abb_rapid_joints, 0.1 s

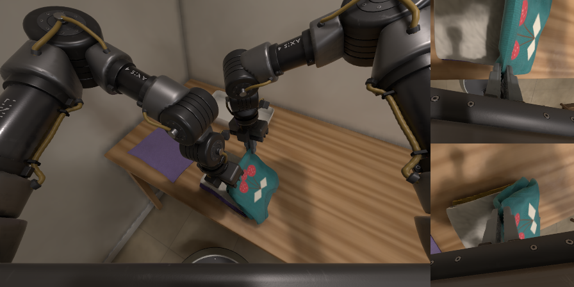R joints 109 2 -124 97 -69 24 32, 481 -124 157, -13 -24 -96, -53 -80 27, 7. L joints 101 3 -106 125 -55 -13 -4, 356 -44 157, 5 -34 -94, -55 -79 26, 7. Torso joints 726. Base. Head 0 52. Camera 125 -1 645, 61 0 -79, 0 -100 0
T_ROB_R: MoveAbsJ [109.5,2.2,-124.5,96.9,-69.1,23.6,32.1], vmax, fine, tool0;
T_ROB_R: g_MoveTo 6.9;
T_ROB_L: MoveAbsJ [100.7,2.7,-106.3,125.4,-55.3,-12.9,-3.8], vmax, fine, tool0;
T_ROB_L: g_MoveTo 6.6;
Set_torso [725.8];
Set_base [0.0,0.0,0.0];
Set_head [0.0,52.1];

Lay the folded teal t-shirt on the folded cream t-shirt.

T_ROB_R: MoveAbsJ [107.4,-1.0,-125.7,92.2,-69.2,23.9,30.9], vmax, fine, tool0;
T_ROB_R: g_MoveTo 4.8;
T_ROB_L: MoveAbsJ [98.2,5.5,-107.8,124.8,-54.1,-14.1,-8.0], vmax, fine, tool0;
T_ROB_L: g_MoveTo 4.5;
Set_head [-0.1,52.1];
